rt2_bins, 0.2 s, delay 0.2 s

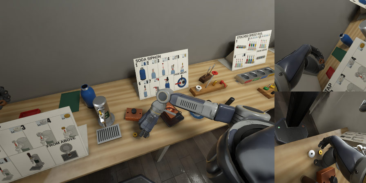R 359 -161 84, 15 3 -99, -57 82 -6, 50, tips 15 14 125, 24 79 125, 6 79 125, -10 40 66, -21 39 60. L 493 363 378, 32 12 -94, -89 39 -25, 14, tips 14 -31 124, 24 -60 125, 6 -60 125, -10 -43 56, -22 -42 51. Base. Head -17 49. Camera 108 -23 726, 63 -20 -75, -30 -95 0

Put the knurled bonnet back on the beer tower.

0 128 128 128 128 128 128 122 128 128 128 128 128 128 128 128 128 128 128 128 128 128 128 128 128 128 128 128 128 254 128 128 128 128 128 128 128 128 128 128 128 128 128 128 128 128 128 128 128 128
